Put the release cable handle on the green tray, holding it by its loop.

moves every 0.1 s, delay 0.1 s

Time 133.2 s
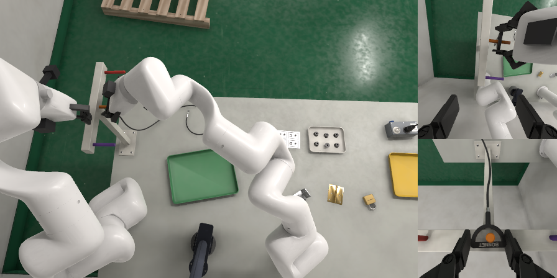C572 R419710343435576502496500400052e537696277 L409675317507599508600493506089e436677240

R500499500500500500490
R500500500500500500490
R500500499500500500490
R500499500
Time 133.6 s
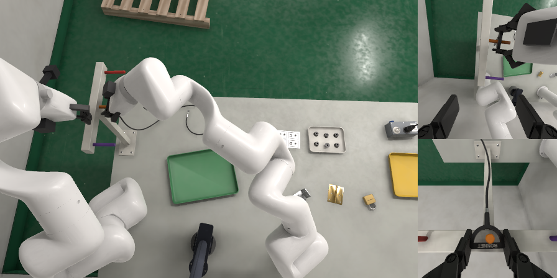C572 R419710343435576502496500400050e537695277 L409675317507599508600493506089e435677240

hold
hold
R507498500
R514495499
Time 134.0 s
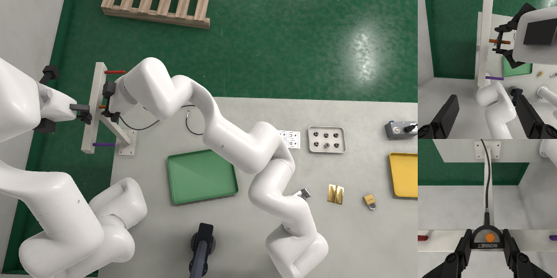C572 R419710343435576502496500400050e537695277 L409675317507599508600493506089e435677240

R522493500
R526497498
R533499497501499499500
R539502493503497499500
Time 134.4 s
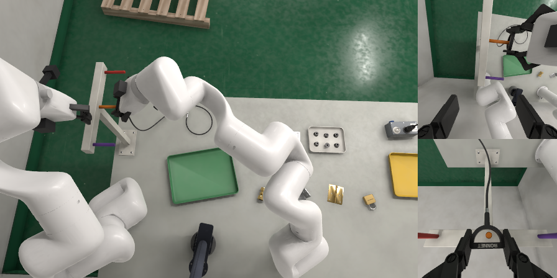C572 R429708343435576503496500400050e546687274 L409675317507599508600492506089e435677240

R542510485507492498500
R544521479510488496500
R543528474512486495500
R540531472514484495500
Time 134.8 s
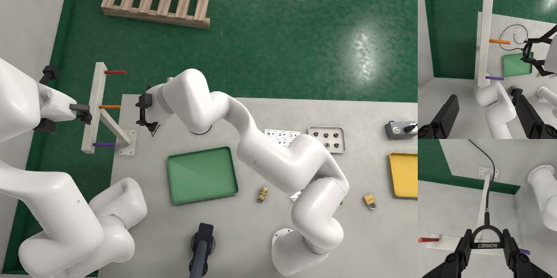C572 R447714336437577504509512401050e559675261 L409675317507599508600492506089e435677240

R537535471515481495500
R535536472516479495500
R532536473517477495500
R529535474518476496500
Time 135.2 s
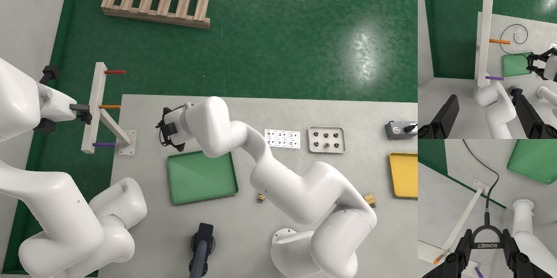C572 R462728324441580505538533414050e567670243 L409675317507599508600492506089e435677240

R528535476518476496500
R525533477518476496500
R523531481518476496500
R522531483518476497500
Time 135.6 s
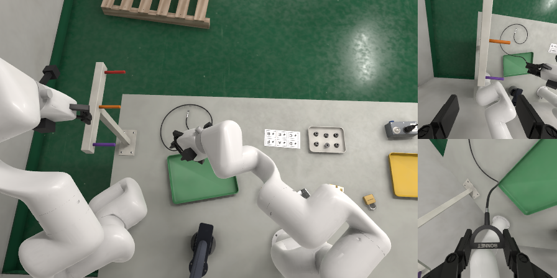C572 R474743314443582506566550444050e571669231 L409675317507599508600492506089e435677240

R521530484517476497500
R521530485517475497500
R519529487517475497500
R519529490517476497500
